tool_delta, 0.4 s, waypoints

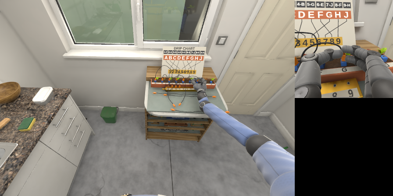R 485 766 968, 16 6 99, 98 8 -16, 0, tips 0 -14 159, 15 3 159, -15 14 161. Base. Camera 1712, 0 73 68, 100 0 0

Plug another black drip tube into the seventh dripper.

R499500500500500500500t500522484i500485489m500480488 B500500500
